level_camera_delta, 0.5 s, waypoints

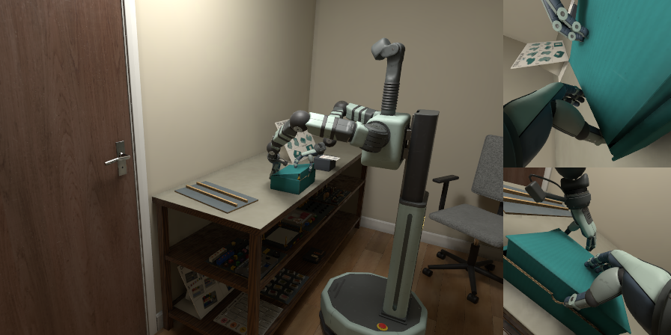R 289 531 1762, -22 95 -20, -88 -11 46, 69, tips 13 1 105, 18 78 106, 4 87 105, -10 86 101. L 131 576 1771, -23 97 11, -42 0 -91, 76, tips 16 5 104, 18 -84 105, 3 -83 105, -11 -84 102. Base. Camera 1413, 1 29 96, 100 -2 0

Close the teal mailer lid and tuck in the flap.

R512514494490500482501t499497499i500503499m500492500r499495501 L500499500500500500501t497500500i500501500m500500500r500500500 B500500500
